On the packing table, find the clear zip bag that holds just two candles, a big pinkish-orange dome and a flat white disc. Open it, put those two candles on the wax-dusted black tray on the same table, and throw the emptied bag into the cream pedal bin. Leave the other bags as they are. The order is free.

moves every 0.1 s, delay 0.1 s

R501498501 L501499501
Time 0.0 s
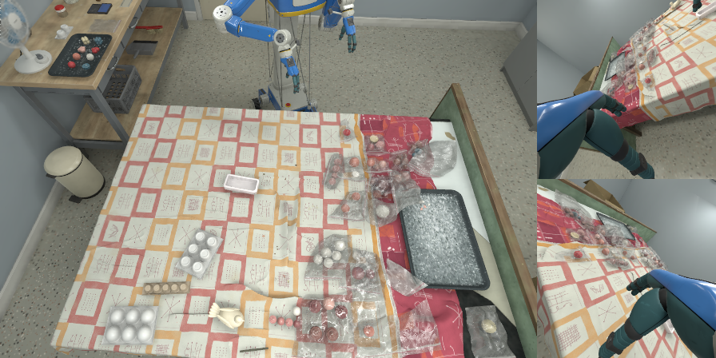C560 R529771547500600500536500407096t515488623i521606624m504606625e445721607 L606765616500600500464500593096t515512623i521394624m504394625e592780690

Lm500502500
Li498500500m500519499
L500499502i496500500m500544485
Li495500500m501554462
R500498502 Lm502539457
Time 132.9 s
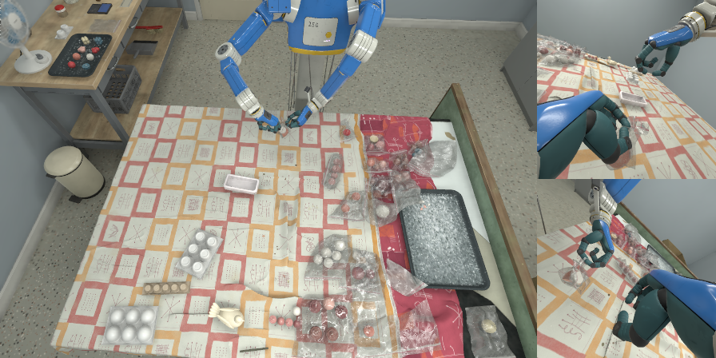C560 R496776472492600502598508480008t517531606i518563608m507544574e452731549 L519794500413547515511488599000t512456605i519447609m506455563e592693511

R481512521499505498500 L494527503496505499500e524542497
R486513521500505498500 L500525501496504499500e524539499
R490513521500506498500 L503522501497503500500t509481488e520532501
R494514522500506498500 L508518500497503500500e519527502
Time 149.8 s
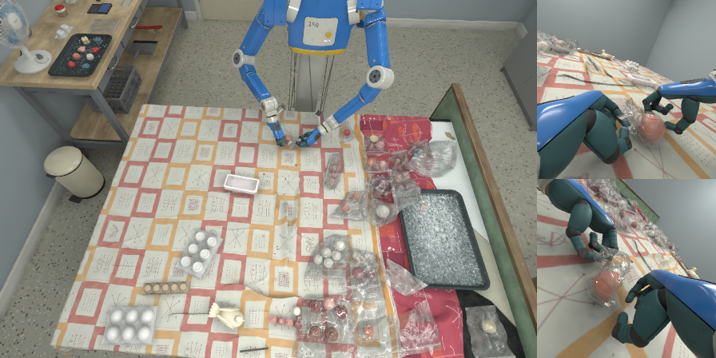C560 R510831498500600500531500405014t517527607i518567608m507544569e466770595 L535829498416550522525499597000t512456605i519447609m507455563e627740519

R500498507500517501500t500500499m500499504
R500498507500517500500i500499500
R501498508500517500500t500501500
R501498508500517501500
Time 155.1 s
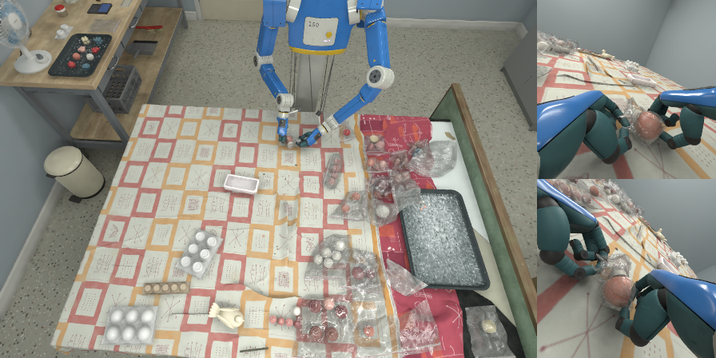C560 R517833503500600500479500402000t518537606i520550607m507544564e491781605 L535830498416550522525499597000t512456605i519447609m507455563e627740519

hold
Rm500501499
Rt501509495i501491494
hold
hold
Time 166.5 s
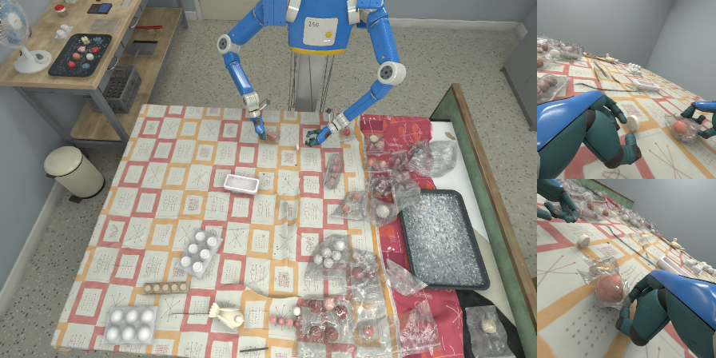C560 R491832508521598502510500400000t518538606i519550608m507545563e447755602 L547823496416550522525499597012t517472607i517434608m507456574e637732517

hold
R502498501
hold
hold
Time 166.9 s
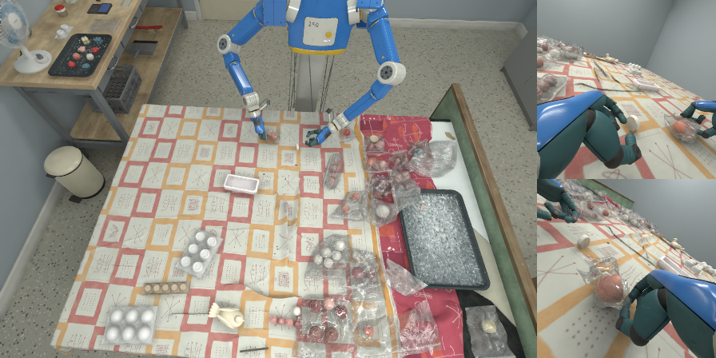C560 R491831508521598502510500400000t518538606i519550608m507545563e447755602 L547823496416550522525499597012t517472607i517434608m507456574e637732517

L501484501
L501469501e508476492
L501462500
L500465501
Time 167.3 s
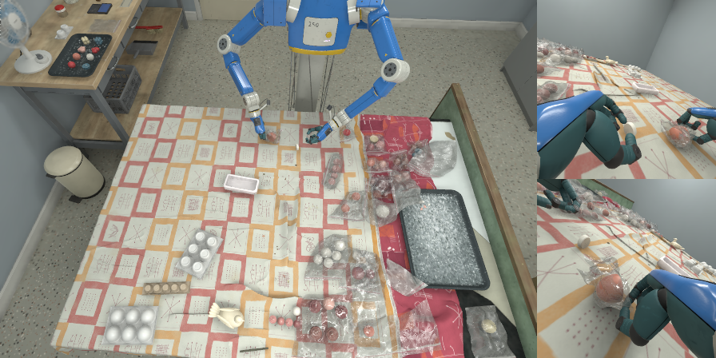C560 R492831508521598502510500400000t518538606i519550608m507545563e447755602 L547816496416550522524499597012t517472607i517434608m507456574e639728515

L500478501
hold
L501498501
hold
hold
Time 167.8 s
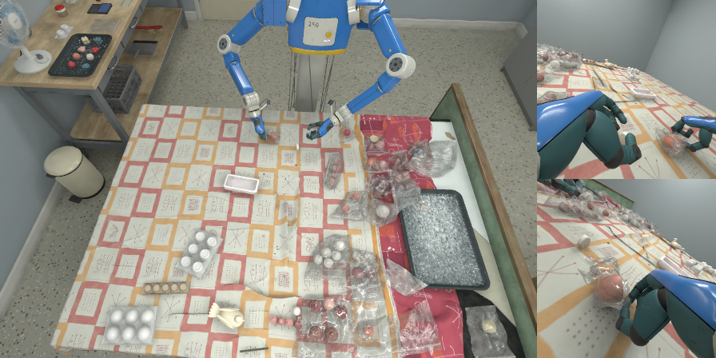C560 R491831508521598502510500400000t518538606i519550608m507545563e447755602 L547808496416550522525499597012t517472607i517434608m507456574e642720514

Lt500503504i499496506m499500505
Lt501513513i499484515m499495523
Lt500526517i501470516m498472544
Lt499530512i503468508m497449542
Lt500526504i505480501m498447525
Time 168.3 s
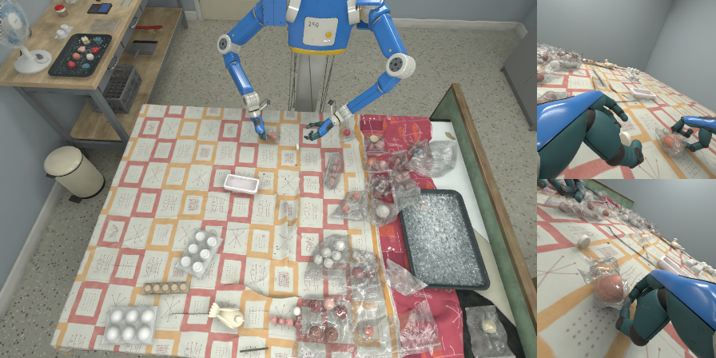C560 R491831508521598502510500400000t518538606i519550608m507545563e447755602 L547808496416550522525499597038t518486620i516415624m505450601e642720514

Lt498514499i504492499m501466507
Lt498507499m501484500
hold
hold
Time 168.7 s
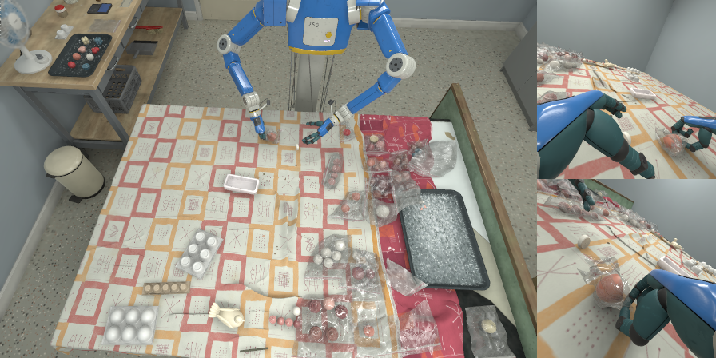C560 R491831508521598502510500400000t518538606i519550608m507545563e447755602 L547808496416550522525499597096t516512623i521395624m504396626e642720514

L500498502
L496499504499502500500m500499500
L489499509498506498500e495503499
L480500515497511497500e494507500
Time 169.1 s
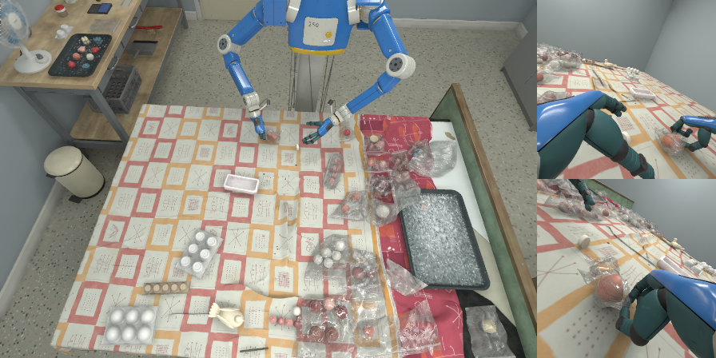C560 R492831508521598502510500400000t518538606i519550608m507545563e447755602 L546809497417550523527500596096t515512623i521394624m504394625e641721513

L471500522495516496500e492510501
L465500527492520494500e489513501
L461499531489524493500e488516502
L461498532486526493500e486518503
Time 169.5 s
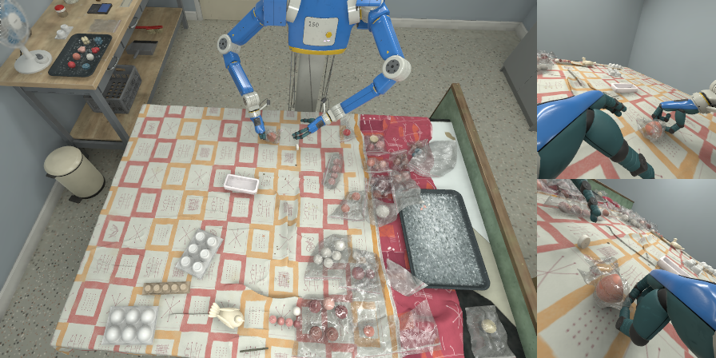C560 R491831508521598502510500400000t518538606i519550608m507545563e447755602 L535809506426557536546504589096t515512623i521394624m504394625e638724514

L462497530483528492500e485519504
L465496526480528491500e484521505
L469496520478528490500e483522507
L475495512477526490500e483521508
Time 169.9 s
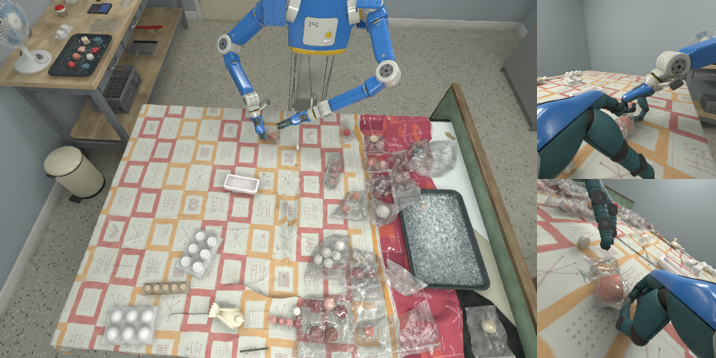C560 R491831508521598502510500400000t518538606i519550608m507545563e447755602 L519810520454577544581516557096t515512623i521394624m504394625e630735516

L481496501476522489500e484521509
L487495494477520489500e484519509
L492494488478517489500e485518509
L497494484481514489500e486516509
